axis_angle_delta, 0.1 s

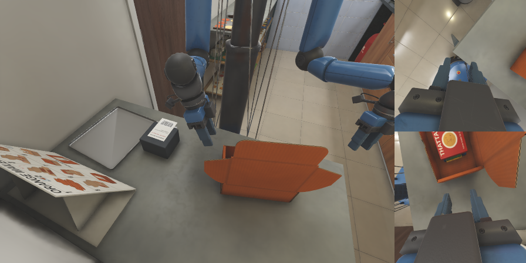R 479 -165 187, 14 34 -93, 98 -21 8, 40. L 436 351 118, 19 -8 -98, 17 -98 11, 40. Base. Camera 854 -174 610, -68 -5 -73, -6 100 -2

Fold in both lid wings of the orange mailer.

right position: 0.0 -0.2 -0.1; rotation: 0.97 0.21 -0.07 0.1
left position: 0.0 -0.2 0.1; rotation: 0.98 0.18 0.00 0.1
